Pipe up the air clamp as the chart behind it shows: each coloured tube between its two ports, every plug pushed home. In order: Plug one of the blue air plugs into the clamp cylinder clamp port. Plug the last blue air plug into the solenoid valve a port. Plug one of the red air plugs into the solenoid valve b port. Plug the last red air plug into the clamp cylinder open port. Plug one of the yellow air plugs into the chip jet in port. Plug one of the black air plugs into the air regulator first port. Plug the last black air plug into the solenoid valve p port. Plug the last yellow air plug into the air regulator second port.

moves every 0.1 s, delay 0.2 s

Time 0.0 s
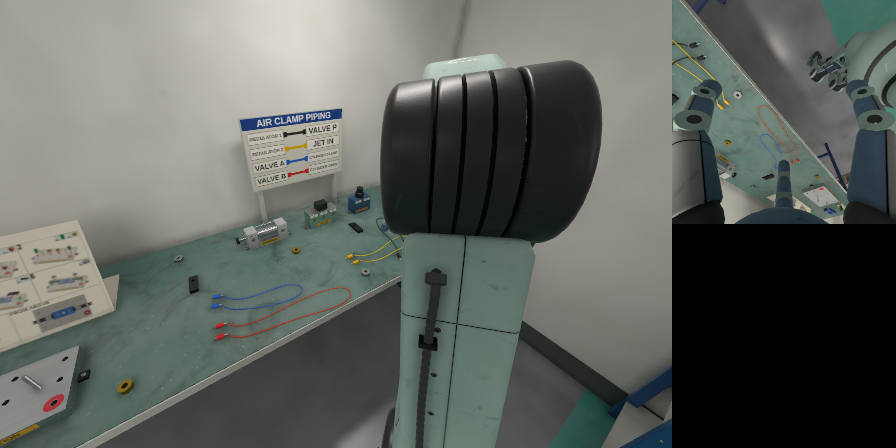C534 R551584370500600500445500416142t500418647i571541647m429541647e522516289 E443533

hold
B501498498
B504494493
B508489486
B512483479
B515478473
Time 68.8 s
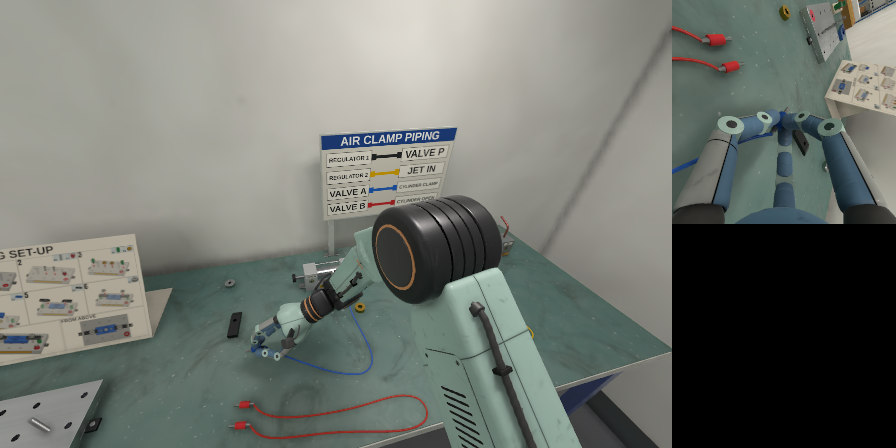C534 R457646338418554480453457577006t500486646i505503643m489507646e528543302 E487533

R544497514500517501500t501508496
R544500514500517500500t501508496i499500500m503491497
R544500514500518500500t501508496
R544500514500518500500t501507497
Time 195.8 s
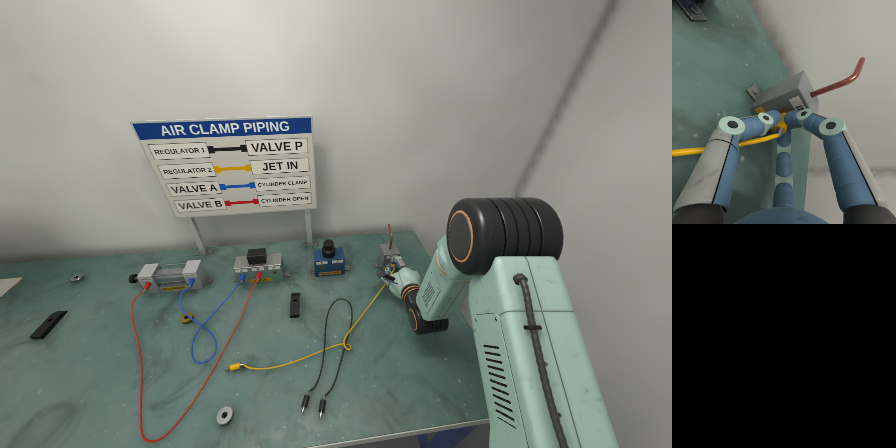C538 R550657395489529595585453524007t500488646i509504644m488507646e553555313 E493538

hold
hold
R500501503t500515491i482491488m521488486
R500501501t500506496i493497495m510494493
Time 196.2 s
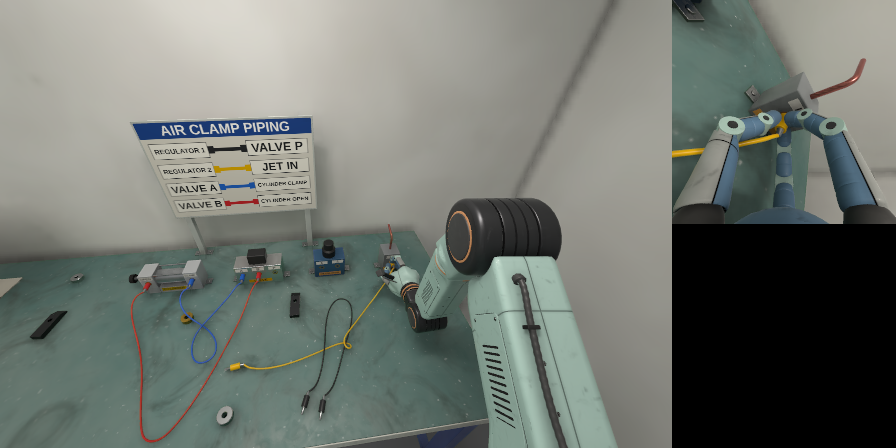C538 R549657396489529595585453524007t500488646i509504644m489507646e553555313 E493538

R500501501t500495500i505504501m498501499
R500500500t500491501i509506502m493504500
R501500497501500500500t500491502i510507503m492504501
R501501494t500494501
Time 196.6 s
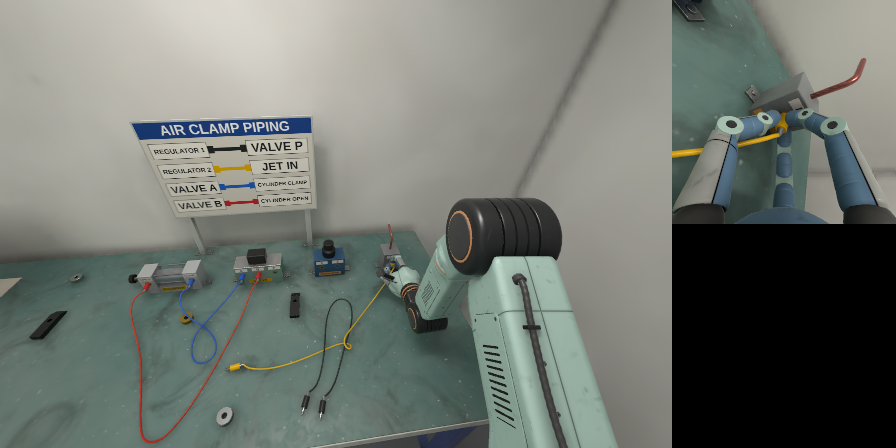C538 R550657396489529595585453524010t500486645i510505644m488507646e553555312 E493538

R502501492501499500500i503502501m497501501
R502501491502499500500t500505500i496497500m503498500
R501501492t500505500
R501501493502500500500t500505500i495497500m504497500
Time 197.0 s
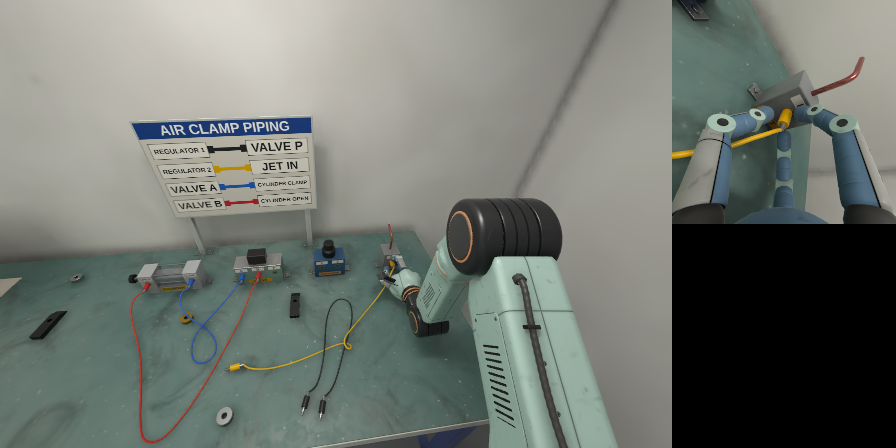C538 R550657393489528595585453524028t500478647i519511647m481511646e554555312 E493538

R501500495t500505500i495497500m504498500
R500500499t500505500i495497500m504498500
Rt500505500i495497500m504498500
Rt500505500i494497500m504497500
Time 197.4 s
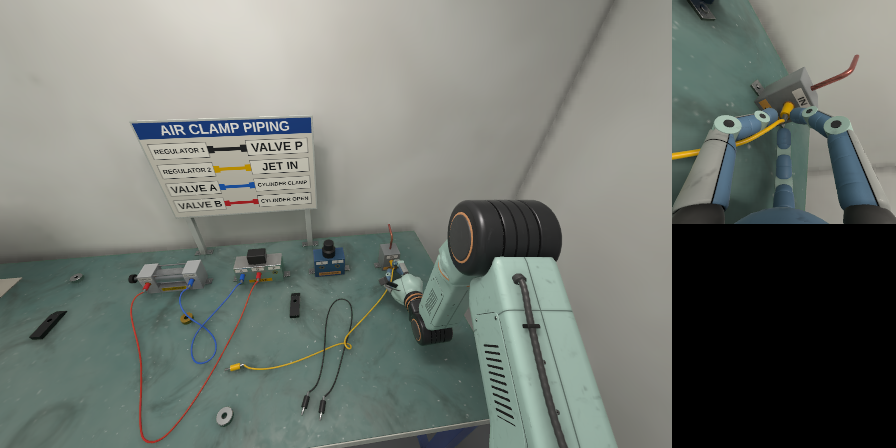C538 R551657390488526596585452523017t500484647i514508647m485509647e554556313 E493538

R500500501t500505500i494497500m504497500
R500500502t500506500i496498499m505497500
R500500503t500506499i499499499m505498500
R500500506t500502499m505498500
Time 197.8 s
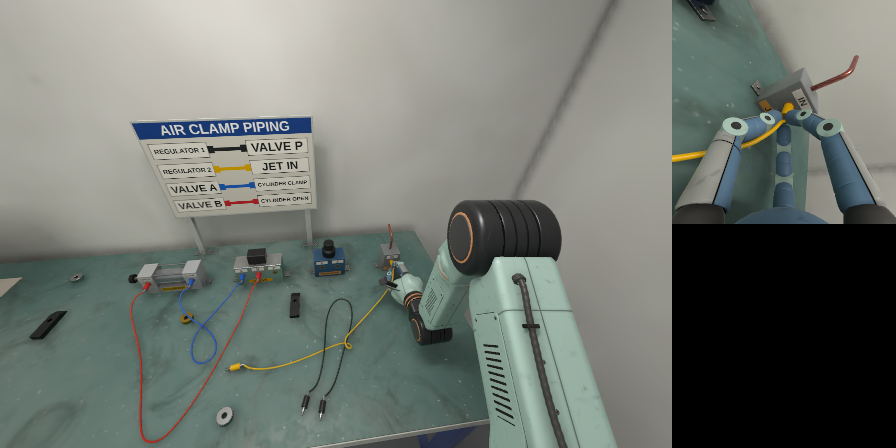C538 R550657391488525596585452523006t500489647i509505648m489506647e554556313 E493538

R500500508t500507496i491494495m506496496
R499500509t500512494i484491492m512493492
R499501512t500516491i480489488m517491487
R498502515m518491488
